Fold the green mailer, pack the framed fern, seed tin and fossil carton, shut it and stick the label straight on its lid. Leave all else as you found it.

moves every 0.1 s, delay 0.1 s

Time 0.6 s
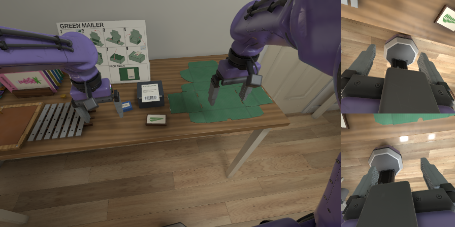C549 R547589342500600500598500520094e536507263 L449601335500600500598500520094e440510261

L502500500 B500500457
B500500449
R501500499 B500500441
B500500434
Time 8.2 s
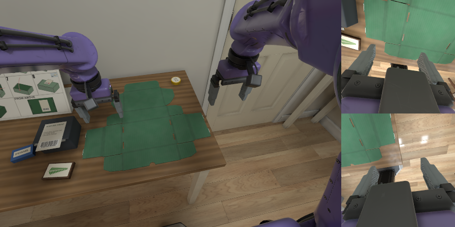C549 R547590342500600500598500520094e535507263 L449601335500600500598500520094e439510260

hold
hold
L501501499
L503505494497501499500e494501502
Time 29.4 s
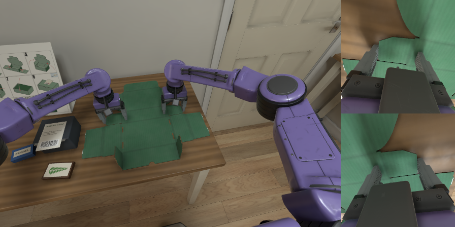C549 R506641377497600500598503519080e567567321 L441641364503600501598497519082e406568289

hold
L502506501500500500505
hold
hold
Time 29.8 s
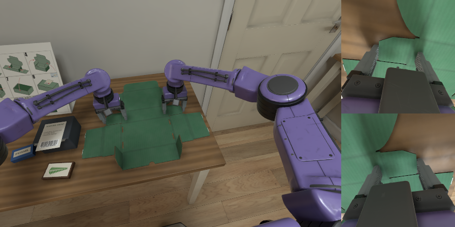C549 R506641377497600500598503519078e567567321 L441641364503600501598497520080e406568289

L502506501500500500505
hold
hold
hold
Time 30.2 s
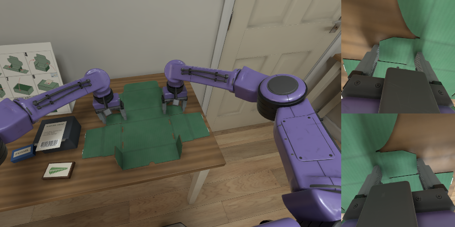C549 R506641377497600500598503519078e567567321 L441641364503600501598497520079e406568289

hold
R496505500500500499500 L504505501499500501500
R495504499500500497500 L505505501499500502500
R494503499501500493500 L506503501498500506500
R493500499502500489500e479499501 L506501502497500511500
R493499499502500484500 L507499502496500516500
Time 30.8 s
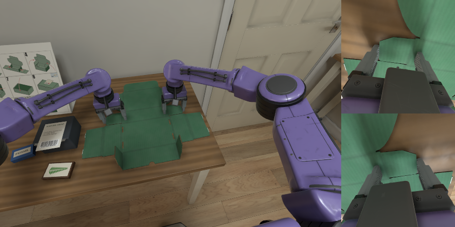C549 R506641377501600501598499519078e564566322 L441640364499600500598501520079e408567290

R492497499503500481500 L508497502496500519500
R489492498503500484500 L511492502496500516500
R485485497501499492500 L515485503498500508500
R483483497500499499500 L516483503500501501500
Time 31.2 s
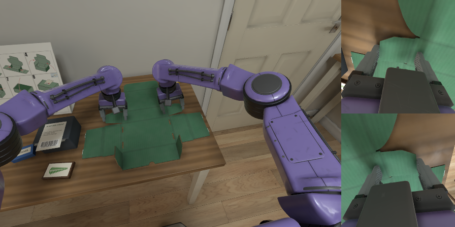C549 R505638377521598504596479518077e554564321 L441638364480598496596521520078e418565294

R485486497 L515486503
L512493502501501496500
hold
hold
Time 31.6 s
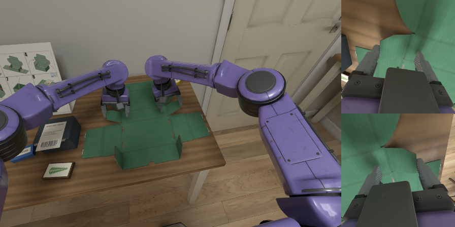C549 R503633377522597505596478519078e553562321 L444633365478598496596522519078e419562294

hold
hold
R507503502498500511510 L493504499502500489510
R518505504496500518500 L482506497503500482500e457507484
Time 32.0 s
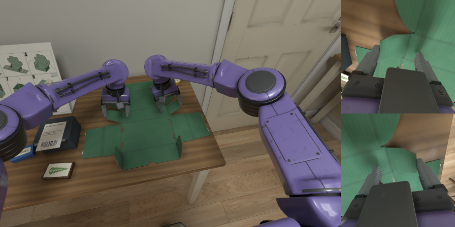C549 R503633376522598505596478519079e553562321 L444633365479598497596522519078e419562293

R521514506495500523500 L479515497504500477500
R514521503495500524500e549520501 L486521497505500477500
R500519499496500519500e531522500 L500519499504500481500
R491510498497500514492e516515500 L509510502503499486492
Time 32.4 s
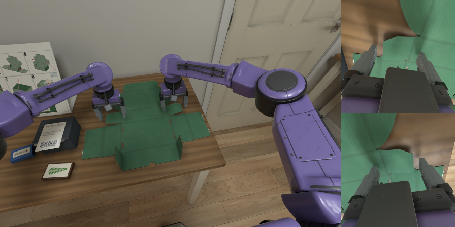C549 R507638377499600500598501520088e568566321 L440637364501600500598499519088e405567288

R487494498498500511500 L513494503502500489500
R488481498498500510494 L513481502502500490495
R488472497498500512500 L513471502503500488500
R483468495497500514485 L518468502503500486485
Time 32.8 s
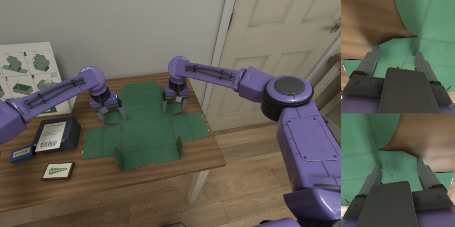C549 R505636377487599498597513519077e571566320 L442636364513599503597487519077e403567286

R480471495497500514500 L520471504503500486500
R478475496497500512485 L522476505502500488485e497499497
R476482496498500510500 L524482505502500490500e501502501
R473489494498500508490 L527489505501500492490
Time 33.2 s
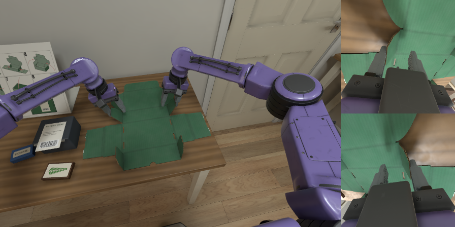C549 R499628375474596495595526519048e573565320 L448628365526596505595473519047e401566285

R471499494499500506500e489507502 L529499505501500493500
R470507494499500505497 L530507506501500495500
R470516494499500504500 L530516506501500496500
R471523494499500504500 L528522506501500497500
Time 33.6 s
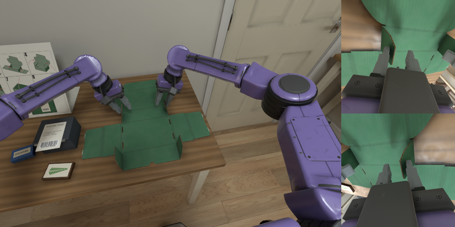C549 R490627374468594494593533519035e569567321 L457627367533594506592467519037e405568288

R476528495 L524528505501500496500
R482528496500500503500 L518528504501500497497
R491515498 L509516502
R500498500500501500500 L500498500500500500500e499501499
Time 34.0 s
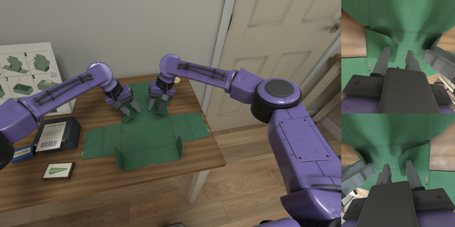C549 R483635372465593493592536518035e565571321 L464635368536593507591464518034e408571290

R514475502501500496500 L486475497499500505500e494488495
R528460504502500491507 L473459493498500509507
R543455502503500488500e522471495 L460455485498500512500
R554460497503500487518e532471492 L451460476497500513519
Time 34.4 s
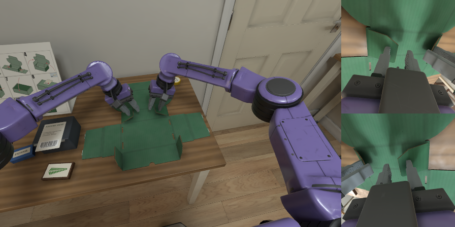C549 R487628373469595494593532519042e568565320 L460628367531595506593468519041e406566288

R564474487503500486500e544476489 L447474462497500514500
R571488478502500487520e555481484 L444487451497500513519
R574500469502500487500e559485480 L444500442497500513500
R574510465502500487511e559492477 L446510439497500512511
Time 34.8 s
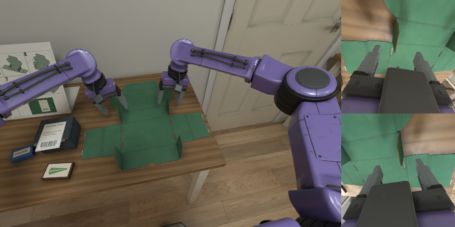C549 R506620369482598497596518519080e583558316 L444620357518598504596482519080e394559278

R566523465502500488500e552500478 L453524442497500511500
R555535469501500490503e541508482 L461536450497500510503
R540538476500500492500 L472538462497500508500
R527533484500500495500 L482533475
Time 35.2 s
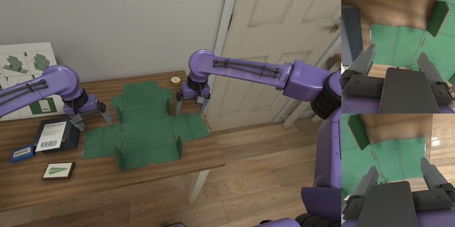C549 R525627360493600500598506519094e597559310 L430627341506600502598493520094e383560267

R515521491 L490521486
hold
R503504498500500499500
R501501499
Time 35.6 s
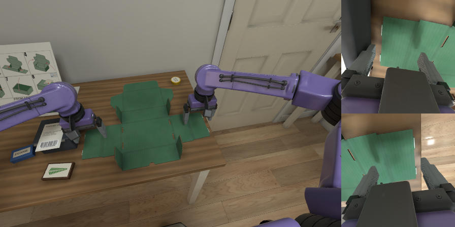C549 R530634356497600500598503519094e599561309 L426633336503600501598497520094e381561265

hold
hold
hold
hold
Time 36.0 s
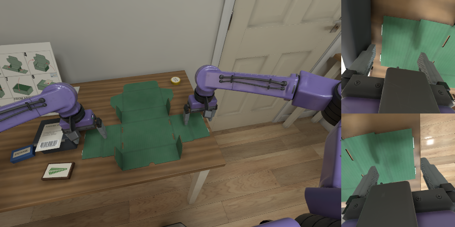C549 R530634356497600500598503519094e599561309 L426634335503600501598497520094e381561265

hold
R499500500
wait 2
R498508499 L501508499500500500500
R497516498 L502517498
R496523498499500500500 L502524498
R496524498 L503525499e500512503
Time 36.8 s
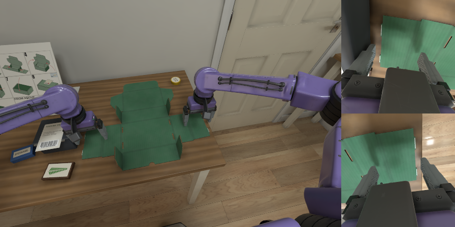C549 R530637356497600500598503519094e598562310 L427637335503600500598497520094e382562266

R498519499 L502519500
R499512499 L502512500
hold
hold
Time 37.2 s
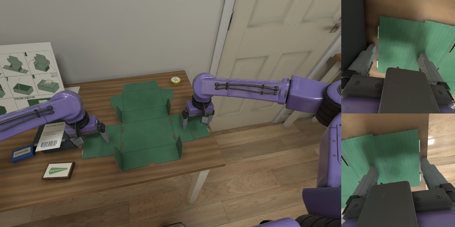C549 R529641356497600500598503519094e597563311 L427641336502600501598497520094e382564267

hold
R499505500500500500496 L501506500500500500496
hold
R500505500500500500496
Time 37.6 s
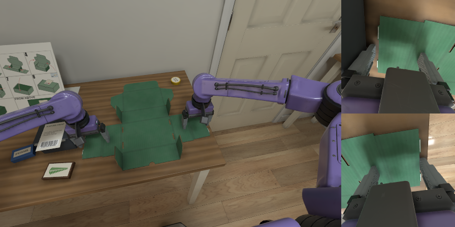C549 R529641356497600500598503519091e597563311 L427641336502600501598497520092e382564267

L500506500499500500496
R500505500499500500496
L499506500499501500496
R499505500499500500496
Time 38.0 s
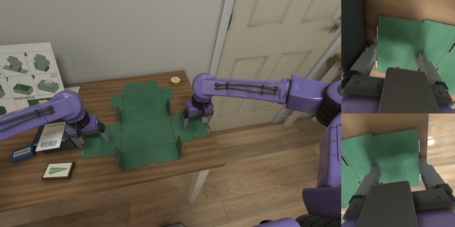C549 R529641356497600500598503519086e597563311 L427641336503600501598497520087e381564267

L499506500500501500496
R498505500500500500496 L498506500500500500500
L499506500500500500496
R498505500500500500496
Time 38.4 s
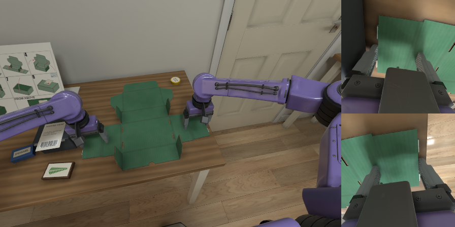C549 R529641356497600500598503519084e597563311 L427641336503600501598497520084e381564267

L500506500500500500496
hold
L500506500500500500496
R498505499500500500505 L501506501
hold
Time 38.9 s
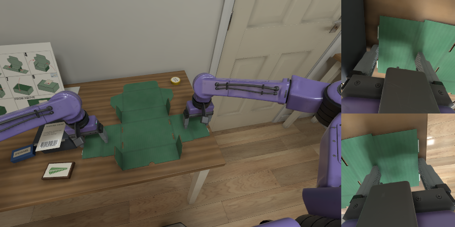C549 R529641356497600500598503519084e597563311 L427641336503600501598497519081e381564267

hold
R497505499499500500505 L501506501499500500505
hold
hold
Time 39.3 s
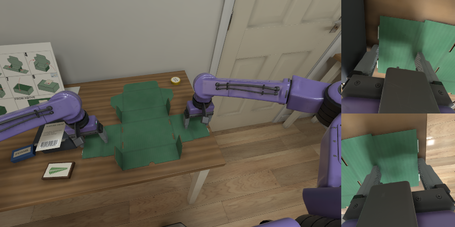C549 R529641356497600500598503519082e597563311 L426641336503600501598497520080e381564267

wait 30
R496504499500500499500 L502506501
R495504499500500498500 L504505501499500502500
R494503499501500495500e489499506 L504504501499500506500
R493501499502500491500e484496508 L505502501498500510500
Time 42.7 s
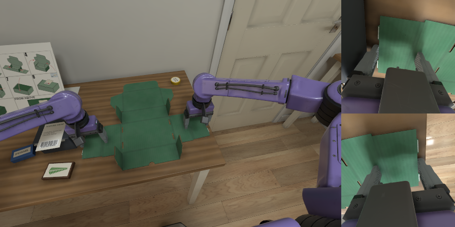C549 R529641356499600500598501519082e597563311 L427641336501600501598499520080e382564268

R493498498503500486500e475491511 L505499501497500515500
R492496498504500481500e464486514 L506497502496500520500
R491494498504500477500e455482515 L508495502495500523500
R489493498505500475505e449481514 L509494502494500525500
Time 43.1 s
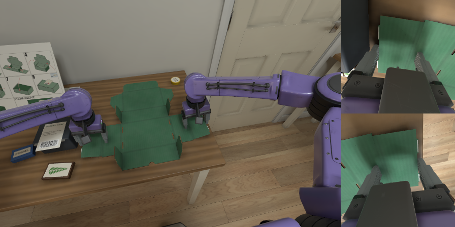C549 R529639356518598504596481519081e588559315 L427639336482598497596518520080e388559274

R487492497504500477500e450482511 L512493503495501523500
R484491497503500482500e455486508 L515491504496501518500
R480489496502499489500 L518490504497501512500
R478489495501499494500 L521489505499501506500
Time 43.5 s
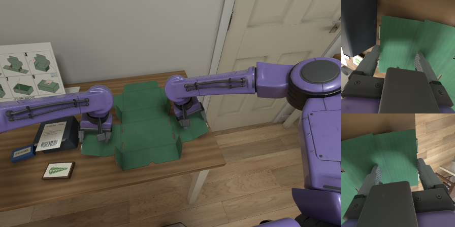C549 R527635356542591508589458517081e574553318 L429635336459591492589542518081e400553282

R479491496 L520490505500501503500
R484497497 L515496504500501500500
L510501503
hold
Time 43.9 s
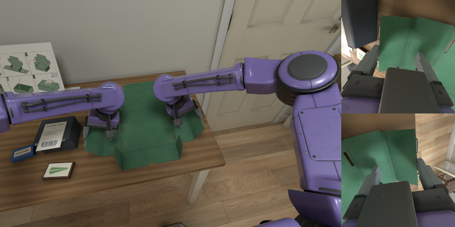C549 R523631355545589509587454517079e569551318 L433632337455589491587546517079e405551285

hold
hold
hold
hold
R508502502497500513500 L492502499502500487500e469508482
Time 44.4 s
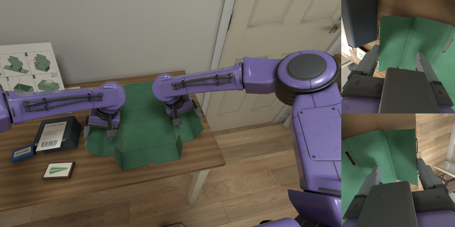C549 R523631355545589509587454517079e568551318 L433631337455589491587546517079e406551285

R520501501495500524505 L480500493505500476505e444514463
R534505486493501534500 L474504475506500466500e420521437
R539510469492501537507 L475509457507500463507e417529420
R531515467493500534500 L484515457507500466500
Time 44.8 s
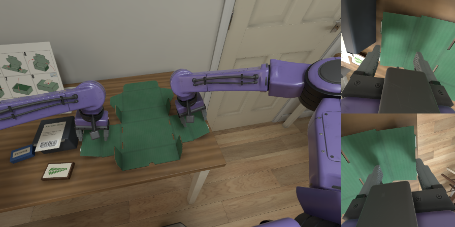C549 R531632351519598503596481519072e592555311 L427632330481598496596519519073e387555269

R516518475494500531496 L494519470507500469495
R500518488494500529500 L505518489506500471500
R490513496494500528480 L511514501506500471481
R487500498493500530500 L513500504506500469500
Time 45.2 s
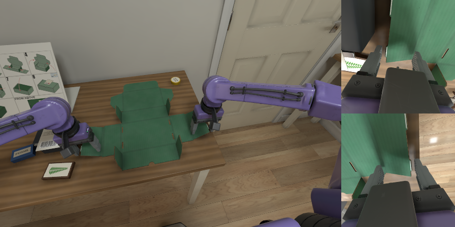C549 R534638345487599497597514519050e609564302 L426638324513599502597486519050e374565254

R487486496493500533476e528521475 L513486502507500467476
R489476497493500533500 L511475501507500467500e488516468
R489478497493499531491 L513477502505500469490
R494483501494500523500 L506482503504500477500
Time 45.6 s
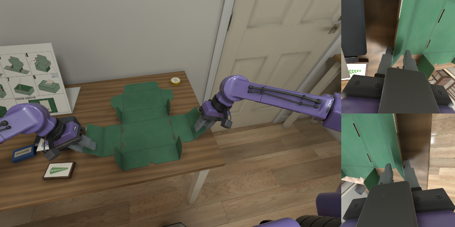C549 R531632345455589491587546517021e617570295 L429632325545589509587454517020e370569245

R498488501497500515479 L502487502503500485480
R500492499498500508500 L500492500502500492500
hold
L502500500500500498500
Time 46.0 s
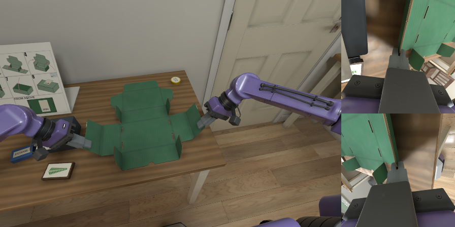C549 R531628345444582490581557516003e620571291 L429628325555582511581443516003e369571241

hold
hold
hold
R490487497501500491500 L511487502498500509500
R481474495503500482500 L519474504496500518500
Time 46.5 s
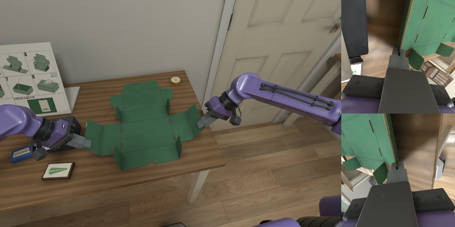C549 R531628345445583490581556516003e619571291 L429628325555583511581444516003e369570241

R468462493505500473500 L532461506494500526500
R458459491505500471500 L542458508494500529500
R449464489505499471500 L551464510494500529500e539453563
R443473489505500472500 L556473512494500529500e550453566
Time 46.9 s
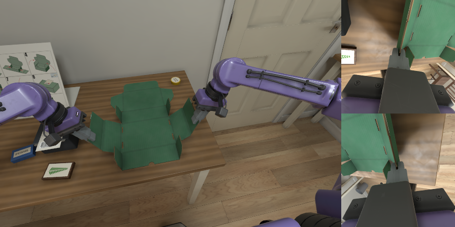C549 R521616343473596494594528518003e607558303 L439616327527596505594472519003e376558256

R441485488506500472500 L558485512495500528500e561457566
R443494489506500473500 L557495512495500527500e569461561
R452502491505500478500 L548503510496500522500e562472548
R465506494504500485500 L536507508498500515500
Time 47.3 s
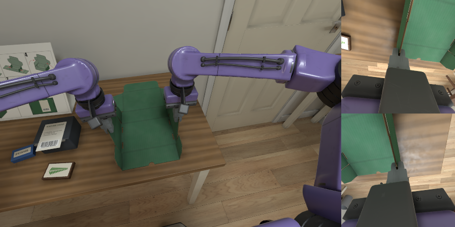C549 R504611340501600499598499519002e582545312 L456611330499600499598501520003e395545274

R486505498502500494500 L514507504500500506500
R507503502500500503500 L493505499501500497500
R530504507498500513500e551519492 L469506494503500487500
R544507510497500520528e574531484 L455509491505500480528
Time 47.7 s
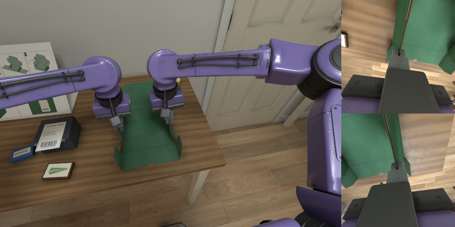C549 R503611339502600500598498520002e580544312 L457611330498600499598502519002e396545275

R540510509497500518500 L459511492504500483500
hold
hold
R505500502500501502503 L496506500499500498503
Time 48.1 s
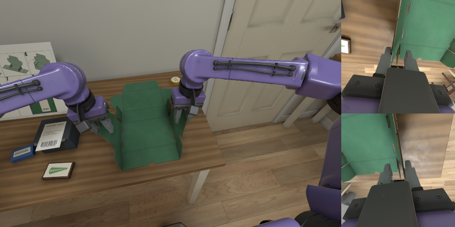C549 R513613341486599497597514520030e596551308 L447612328513599504597487519031e384551265

R505493502499501501500 L496500500499500498500
R507485503499500503506 L494491499500500497505
R511475503499500504500 L490479499500500495500
R511468503499499506504 L488468497501501494500e490498483
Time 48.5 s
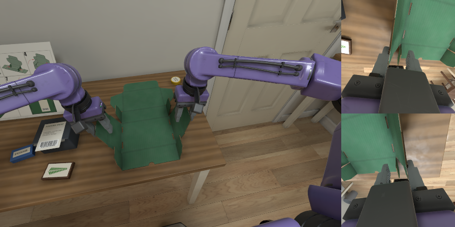C549 R514610341484599497597516519039e599551306 L446610328516599503597484519039e382551262

R505473504500494504500 L490472496502505496500e492500487
R495482507502487502500 L496482496504512499490
R480494512505475499500e478501515 L503493496506523504500
R468501516507465497505e465503522 L508500496508534507492
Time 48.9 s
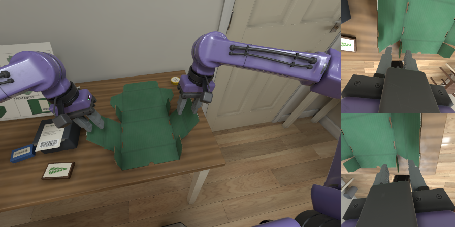C549 R514603344481598496594519529043e599550306 L444603327519598505598481509029e380551259

R460504516509457495500e455505526 L512503494509543509500
R458505514509452494506e450506525 L514504491509547510491
R458507508508450494500e453508521 L515506485508549511500
R461511502507449494507e455510518 L516509479506550512495
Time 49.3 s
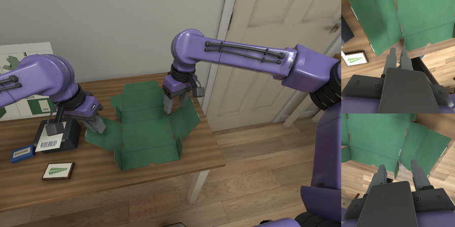C549 R502605348488599497570510570054e585552314 L448604324512599507592492462012e381552262

R464517497506448494500e459516516 L518515471504550513500
R467525495505448494511 L520521463503550513495
R468535494504448494500 L521530456502550512500
R470546493504450495509e466532511 L520538453502549510500e498519506
